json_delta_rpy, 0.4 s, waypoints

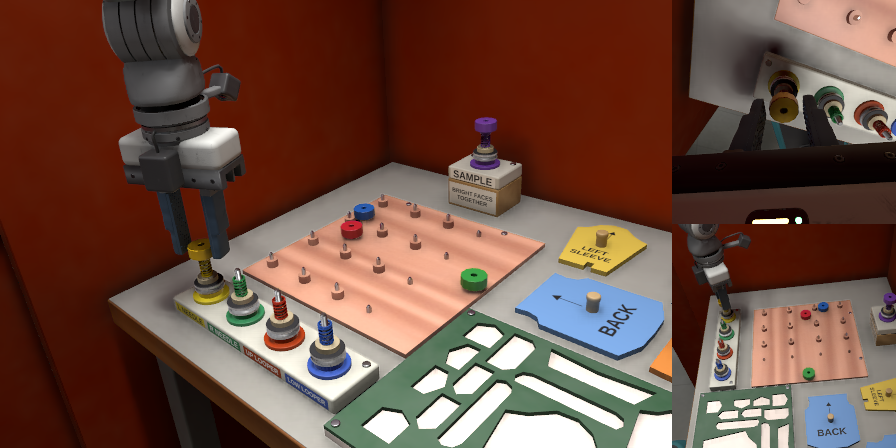R 513 51 77, -1 0 -100, -13 -99 0, 36. Base. Camera 7 -243 368, 86 25 -45, 23 -97 -9

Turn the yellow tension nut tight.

{"arm": {"position": {"x": -0.2, "y": -0.2, "z": 0.5}, "rotation": {"roll": 0.0, "pitch": 0.0, "yaw": -0.1}, "grip": 0.16}}
